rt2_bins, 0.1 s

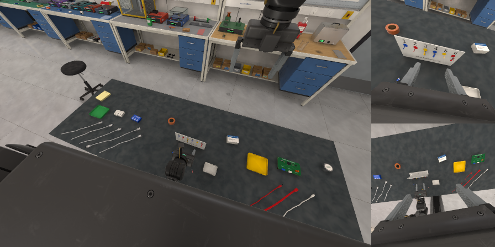R 521 -80 573, 0 0 -100, 0 -100 0, 110. L 390 84 106, 76 -7 -64, -9 -100 0, 62. Camera 118 20 806, 53 16 -83, 28 -96 0

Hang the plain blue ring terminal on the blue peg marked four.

0 128 128 128 128 128 128 0 125 128 133 127 128 127 35
